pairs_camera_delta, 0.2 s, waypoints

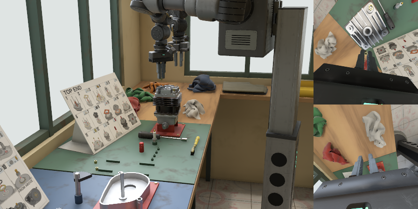R 120 -223 2016, 2 96 28, 93 9 -35, 18. L 21 -138 1779, 1 96 28, -91 13 -41, 9. Base. Camera 1435, -1 -96 -28

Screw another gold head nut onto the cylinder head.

R: position x=+0 y=+0 z=+0 | L: position x=+1 y=+11 z=+2 grip=-2 | base forward=+0 left=+0 turn_left=+0.0
